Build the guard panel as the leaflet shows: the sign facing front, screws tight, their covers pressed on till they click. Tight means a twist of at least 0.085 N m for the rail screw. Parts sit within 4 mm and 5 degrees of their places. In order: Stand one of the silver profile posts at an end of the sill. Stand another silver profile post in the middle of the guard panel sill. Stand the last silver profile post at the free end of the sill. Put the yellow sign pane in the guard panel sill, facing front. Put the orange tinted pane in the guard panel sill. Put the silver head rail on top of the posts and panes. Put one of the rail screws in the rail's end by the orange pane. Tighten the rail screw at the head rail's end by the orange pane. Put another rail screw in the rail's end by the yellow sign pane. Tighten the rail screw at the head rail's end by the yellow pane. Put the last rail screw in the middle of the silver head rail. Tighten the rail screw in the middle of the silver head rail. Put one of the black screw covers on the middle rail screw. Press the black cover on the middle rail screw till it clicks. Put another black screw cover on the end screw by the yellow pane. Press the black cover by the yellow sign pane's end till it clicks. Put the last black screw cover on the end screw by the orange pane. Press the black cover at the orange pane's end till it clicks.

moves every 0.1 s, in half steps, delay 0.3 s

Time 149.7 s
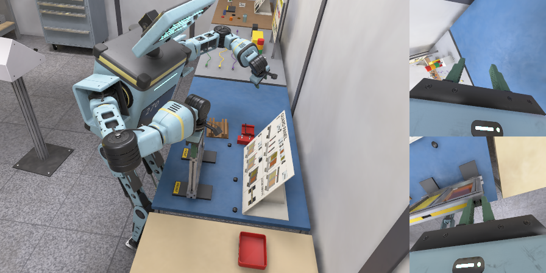C539 R504701473500600500479500402018e453649416 L594707632530577557439561449056e535657665

R500500500500504500500
R500500500500526500500
R500500500500552500500
R500500500500562500500
R500500500500564500500
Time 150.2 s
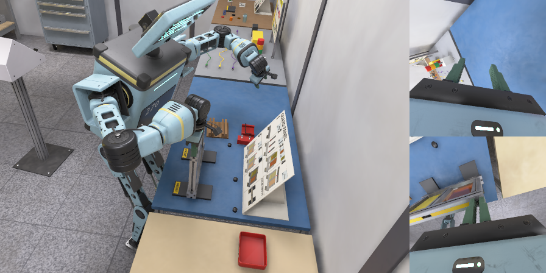C539 R504701473500600500478500402009e453649416 L594707632530577557439561449056e535657665

R500500500500564500500e498488501
R500500500500564500500
R500500500500564500500
R500500500500564500500
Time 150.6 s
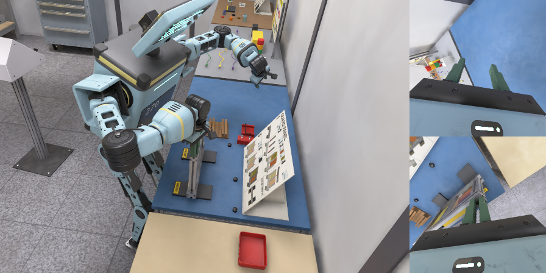C539 R504702473500600500440500420008e453648416 L594707632530577557439561449056e535657665

R500500500499564498500
R500500500499566498500
R500500500500566500500
R500500500500564500500e498490501
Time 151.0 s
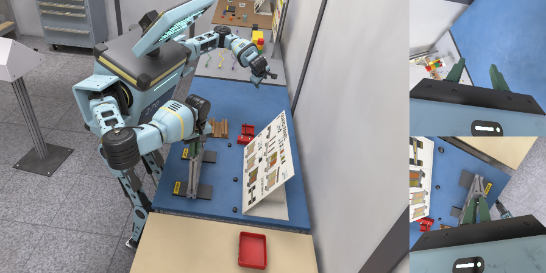C539 R504702473500600500410500456009e453647416 L594707632530577557439561449056e535657665

R501500502500564500500
R501500502500558500500
R500500500500536500500
R502500499
